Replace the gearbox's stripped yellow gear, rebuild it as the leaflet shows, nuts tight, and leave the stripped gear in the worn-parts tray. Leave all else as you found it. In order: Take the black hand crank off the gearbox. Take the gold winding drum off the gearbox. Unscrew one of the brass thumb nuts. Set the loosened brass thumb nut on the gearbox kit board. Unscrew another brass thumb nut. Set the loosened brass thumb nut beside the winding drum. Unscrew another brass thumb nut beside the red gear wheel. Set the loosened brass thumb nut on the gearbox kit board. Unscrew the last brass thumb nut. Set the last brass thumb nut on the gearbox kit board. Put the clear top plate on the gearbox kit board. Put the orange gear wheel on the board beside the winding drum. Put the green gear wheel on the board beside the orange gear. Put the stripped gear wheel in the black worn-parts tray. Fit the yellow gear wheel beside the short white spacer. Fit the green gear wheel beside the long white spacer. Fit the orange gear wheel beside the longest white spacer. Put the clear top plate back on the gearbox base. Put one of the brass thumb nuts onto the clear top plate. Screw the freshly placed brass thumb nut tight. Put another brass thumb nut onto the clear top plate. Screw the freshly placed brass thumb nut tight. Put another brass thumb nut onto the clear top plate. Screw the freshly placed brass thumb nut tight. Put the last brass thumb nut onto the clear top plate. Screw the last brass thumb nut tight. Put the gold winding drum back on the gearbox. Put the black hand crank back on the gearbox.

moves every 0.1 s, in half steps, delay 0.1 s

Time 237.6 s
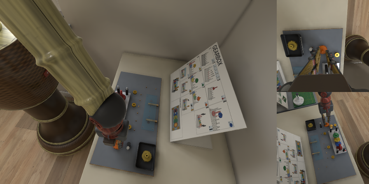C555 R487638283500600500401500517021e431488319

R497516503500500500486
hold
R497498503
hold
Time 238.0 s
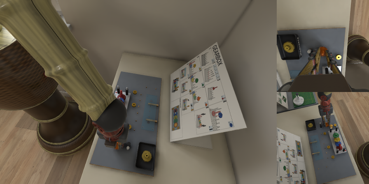C555 R487642283500600500401500517018e432489318

hold
hold
hold
R499496501499500499497
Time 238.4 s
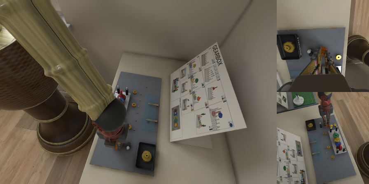C555 R487642284500600500401500517010e432490318

R499496501499500499497
hold
hold
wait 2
R499486501
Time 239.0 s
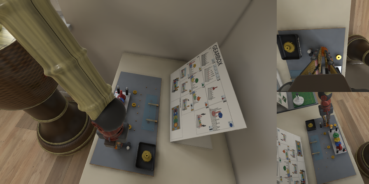C555 R487642283500600500401500517009e431489318

R499474501
R499454501
R497440505
R498430515
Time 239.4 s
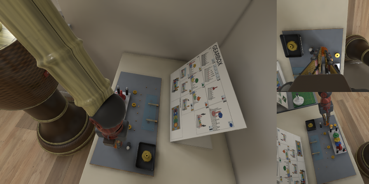C555 R487633284500600500401500517009e429483320

R494430529
R492432551
R488438570
R487458584
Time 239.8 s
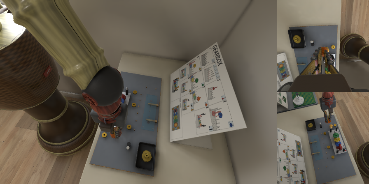C555 R485619294501600499401501517009e424470328

R485478588
R486502577
R490516558
R493524534
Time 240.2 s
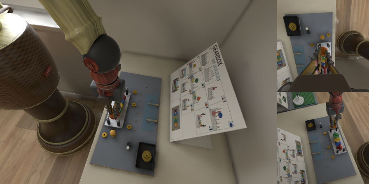C555 R483619310500600499401500517009e424466337

R496526514
R497520505
R497512503
hold
